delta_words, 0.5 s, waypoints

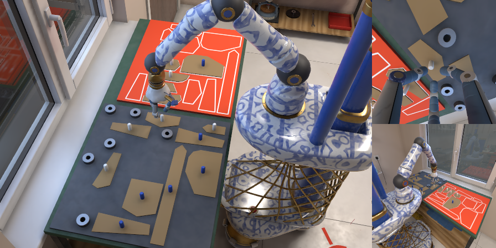R -103 1155 988, 1 100 1, -96 1 -27, 29, tips 0 -23 146, 19 11 147, -19 11 147. Base. Camera 1233, 0 78 62, 100 0 0

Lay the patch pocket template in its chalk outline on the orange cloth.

R left 29 down 1 near 202 cw 26t500501500i500500500m500500500 B500500500
